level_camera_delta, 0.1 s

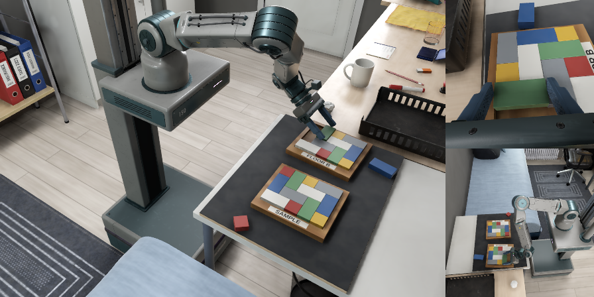R 346 794 978, 63 61 -48, -61 1 -79, 74. Base. Camera 852, 0 67 74, 100 0 0

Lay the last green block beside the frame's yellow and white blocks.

R500500500500500500515 B500500500
